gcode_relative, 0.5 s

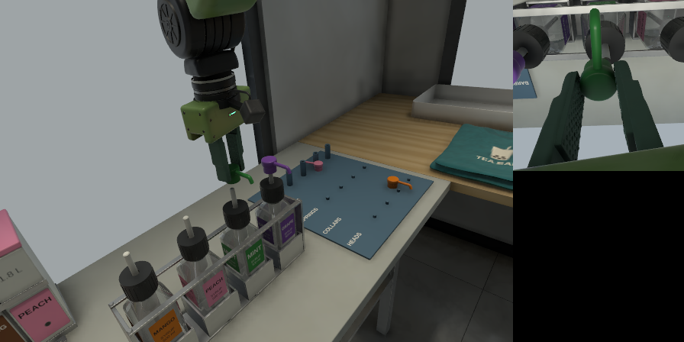R 834 222 247, 0 0 -100, -59 81 0, 28. Base. Camera 392 310 500, 84 -25 -49, -35 -93 -13

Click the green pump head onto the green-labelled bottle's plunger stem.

G91 G1 X-3.9 Y5.4 Z-21.3 A0.0 B0.0 C0.0 S20.0
